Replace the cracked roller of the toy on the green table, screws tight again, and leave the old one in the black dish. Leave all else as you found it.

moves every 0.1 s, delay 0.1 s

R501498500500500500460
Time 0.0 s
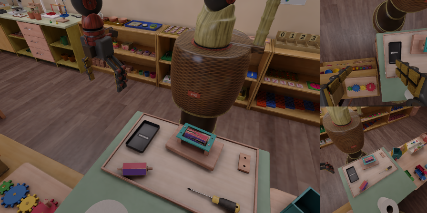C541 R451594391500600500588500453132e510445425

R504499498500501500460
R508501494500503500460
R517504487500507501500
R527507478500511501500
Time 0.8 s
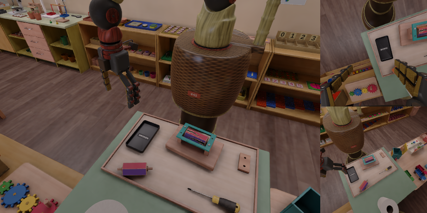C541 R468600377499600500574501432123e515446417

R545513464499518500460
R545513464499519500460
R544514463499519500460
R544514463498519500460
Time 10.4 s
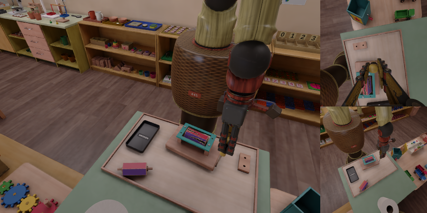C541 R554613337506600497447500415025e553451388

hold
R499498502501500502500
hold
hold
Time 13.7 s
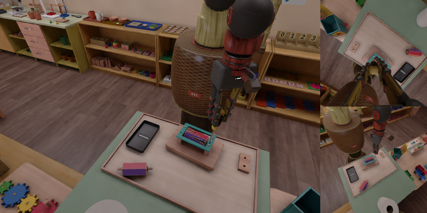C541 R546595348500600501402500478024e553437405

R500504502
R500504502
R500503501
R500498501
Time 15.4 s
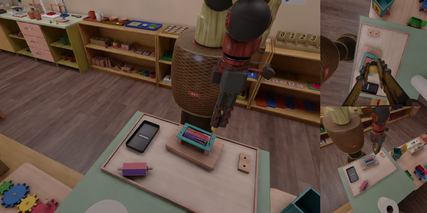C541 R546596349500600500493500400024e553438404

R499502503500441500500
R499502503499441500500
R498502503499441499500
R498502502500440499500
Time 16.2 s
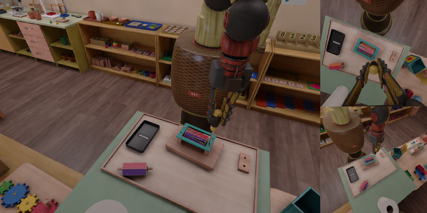C541 R545596350499600501600501507024e552438404

R499503501499440499500
R500503500500440499500
R500503500500441499500
R500503500500441499500
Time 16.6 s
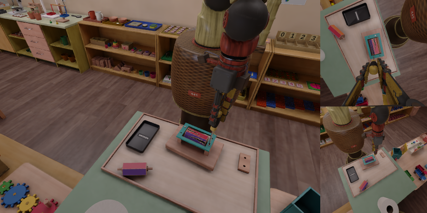C541 R544596349499600501560500580024e552438404

R500503501500441499500
R501503501500441499500
R501503501500441499500
R501503501500440499500
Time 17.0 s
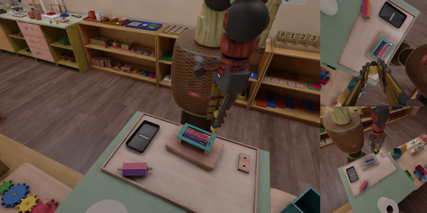C541 R544596348499600501479499598024e552439403

R502503502500440499500
R502503502499445499500
R501503502499465500500
R501503502500486500500
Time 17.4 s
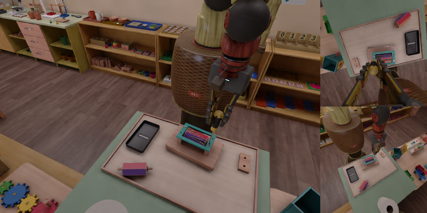C541 R545596348500600500415500553024e552439403

R500503502
hold
R500502502
R500497502499499499500
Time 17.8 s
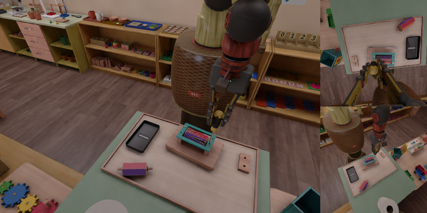C541 R545596348499600501412499548024e552439403

R500493502499502500500
R499492501500524500500
R498495502500548500500
R498498502500559500500
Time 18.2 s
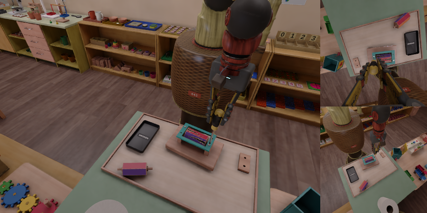C541 R545595348500600500425499567024e553438405

R499499503500561500500
R499499503500562500500
R499498503500562500500
R500498503500562500500
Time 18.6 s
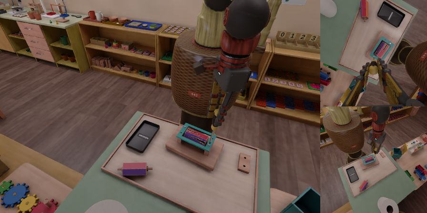C541 R544595349500600501505499600024e552438405

R500498503500562500500
R500499503500561501500
R501499503500561501500
R502499502499562500500
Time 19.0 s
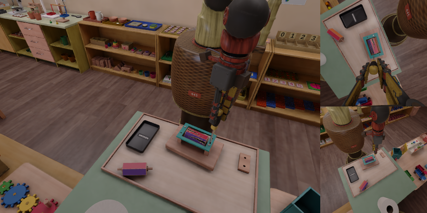C541 R545595349500600501581500559024e552438405

R501498502499562500500
R501498502500562500500
R501498501500562500500
R501499500500562500500
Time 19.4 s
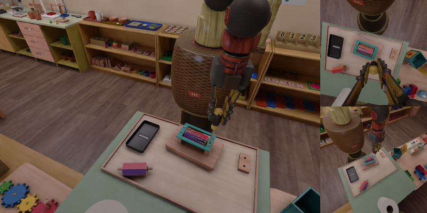C541 R545595350500600500596500474024e553437406

R501499501500562500500
R501499501500562500500
R501498500499562500500
R501498500499562500500
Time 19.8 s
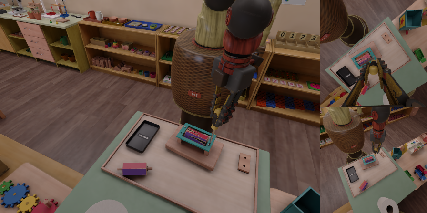C541 R546595349500600501539501408024e553438405

R500499500500562500500
R499502500500562500500
R499505499500554500500
R500504501499512500500
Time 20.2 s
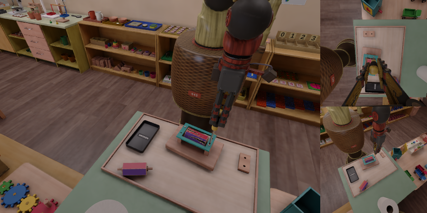C541 R546596349500600501453501412024e553438405

R500500503499467500500
R500500504499443500500
R500500503500438500500
R499500502500437500500
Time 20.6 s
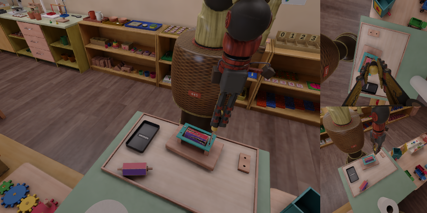C541 R546596349500600500496500400024e553438404

R499500502500437500500
R498500502500437499500
R498500502499437499500
R498500502499437499500
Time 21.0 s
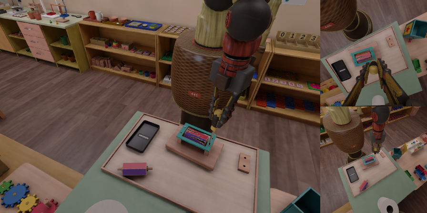C541 R546596350500600501576501435024e553438404

R499500502499437499500
R499500501499437499500
R499500500500437499500
R499500500500437499500
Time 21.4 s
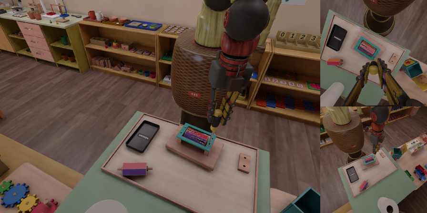C541 R545596350499600501598501519024e553438405

R499500500500437499500
R499500501499438499500
R500500500499438499500
R500500500500437499500
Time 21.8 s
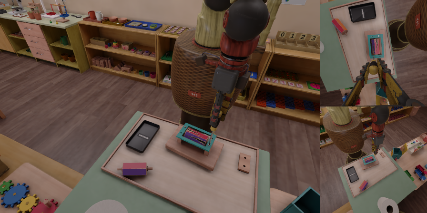C541 R544596349499600500547500588024e552438404

R500500499500437499500
R501500500500437499500
R501500500500437499500
R502500501500437500500
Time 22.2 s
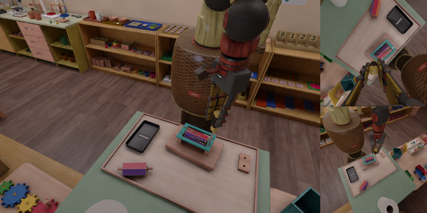C541 R545596348500600500460499592024e552439404

R502500501500441499500
R501500502500462499500
R500500502500485499500
hold
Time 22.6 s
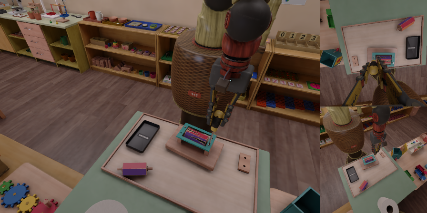C541 R545596348500600500412499547024e553439404

hold
R500496501500499500500
R499492501500502500500
R498493501500523500500
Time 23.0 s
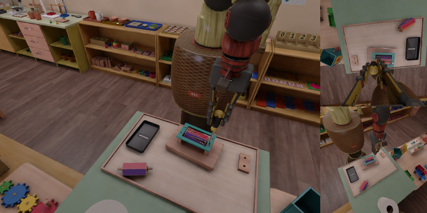C541 R545596348500600500411499546024e553439404

R498497502499547500500
R498499502499559500500
R499498502500561500500
R499498503500562500500
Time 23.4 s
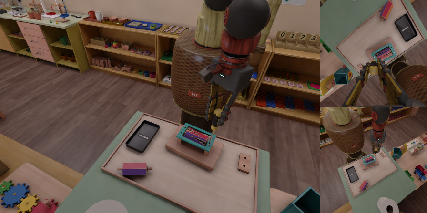C541 R544595348500600500459500591024e552438405

R500499503500562500500
R500499503500562500500
R500498503500562500500
R500498503500562500500
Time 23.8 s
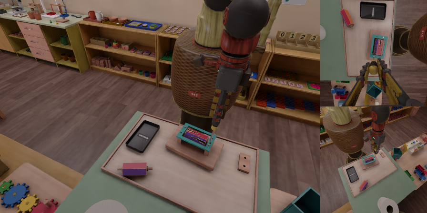C541 R544595349500600500546500589024e552438406

R501498503500562500500
R501499502500562500500
R501499502500562500500
R501498502500562500500
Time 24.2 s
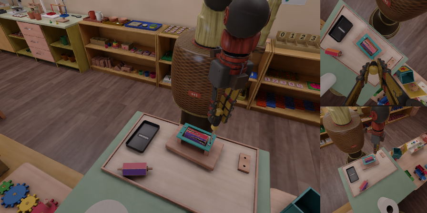C541 R545595349500600500598500520024e552438406

R501498501500562500500
R501498501500562500500
R501499500500562500500
R501498500500562501500
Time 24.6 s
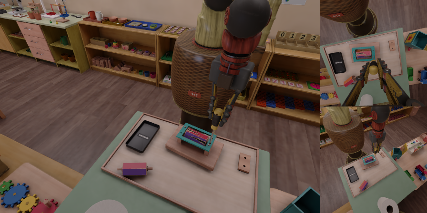C541 R545595349500600501576500435024e553438406

R501498500500562501500
R501499500499561500500
R500500500499561500500
R499502500499562500500
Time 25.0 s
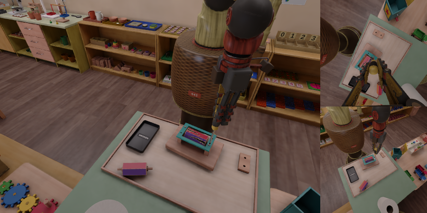C541 R546595349500600500498500400024e553438406

R499504500500554500500
R500503501500512500500
R500502503500467500500
R500502504500443500500
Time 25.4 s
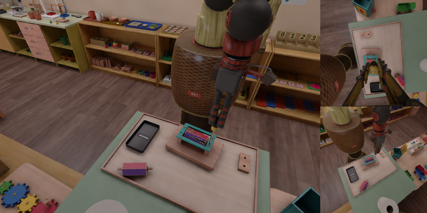C541 R546596348500600501456500410024e553439404

R499502504500438500500
R499502504500437500500
R498502504500437500500
R498502503500436500500
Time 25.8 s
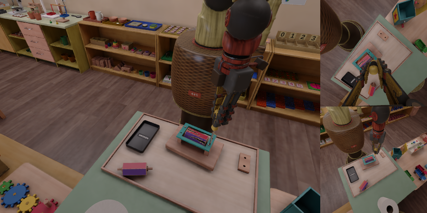C541 R546596349500600500541500409024e553438405

R498502503500436500500
R498502502500437501500
R498502502499437501500
R498502502499436500500
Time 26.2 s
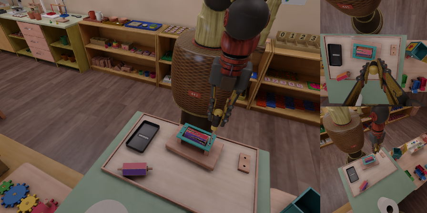C541 R545596350500600501597501475024e552438405

R499501501500437499500
R499501500500437499500
R499501500500437500500
R499501501500437499500
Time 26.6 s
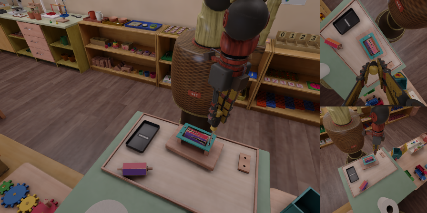C541 R544596349500600501580500561024e552438405

R500500500500437499500
R500500500500437499500
R500500500500437500500
R501500501499437500500
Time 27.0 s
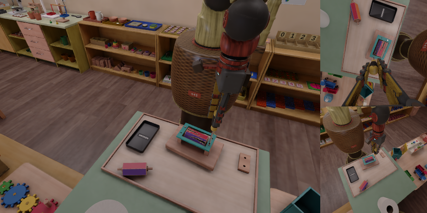C541 R544596349500600501502499600024e552439404

R501500501499437500500
R501499501500437499500
R501499500500441499500
R500499501500462500500
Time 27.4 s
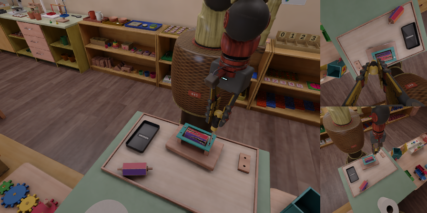C541 R545596348500600500423500564024e552439404

hold
hold
hold
R500496501500499500500
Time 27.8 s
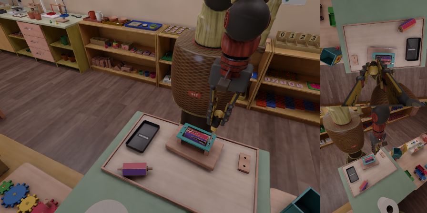C541 R545596348500600500411500545024e552439404

R500493500500502500500
R499493501500524500500
R499497502500547500500
R499499502500559500500
